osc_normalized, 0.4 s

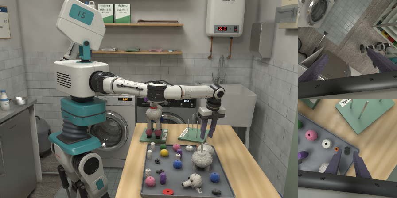R 401 -623 88, 8 21 -97, 92 -39 -1, 37. L 350 476 437, 0 0 -100, 0 -100 0, 128. Base. Camera -689 -1346 621, 66 71 -25, 73 -68 1

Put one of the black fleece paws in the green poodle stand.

[-0.003, -0.006, -0.058, -0.061, 0.023, 0.107, 0.42, 0.000, 0.000, 0.000, 0.000, 0.000, 0.000, -1.00, 0.000, 0.000, 0.000]
